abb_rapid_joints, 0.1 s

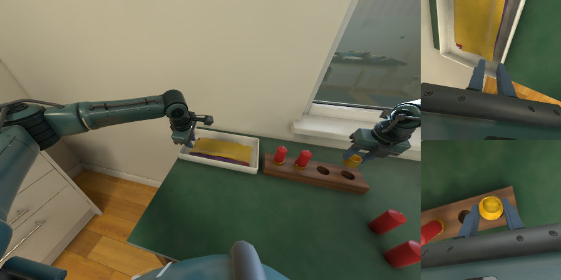R joints 108 56 -120 80 -85 64 -150, 570 -408 107, 27 -4 -96, -14 -99 0, 40. L joints 89 43 -91 101 71 -75 -34, 546 174 109, 38 -4 -93, -92 7 -38, 21. Torso joints 311. Base. Camera 114 16 481, 77 15 -62, 19 -98 0
T_ROB_R: MoveAbsJ [108.4,56.5,-119.8,79.6,-85.3,64.0,-150.0], vmax, fine, tool0;
T_ROB_R: g_MoveTo 40.4;
T_ROB_L: MoveAbsJ [88.6,42.8,-90.9,100.7,70.6,-75.0,-34.2], vmax, fine, tool0;
T_ROB_L: g_MoveTo 21.3;
Set_torso [311.3];
Set_base [0.0,0.0,0.0];

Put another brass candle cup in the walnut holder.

T_ROB_R: MoveAbsJ [108.4,56.3,-118.7,85.7,-86.2,63.7,-150.0], vmax, fine, tool0;
T_ROB_R: g_MoveTo 32.6;
Set_base [-0.1,-0.2,0.0];
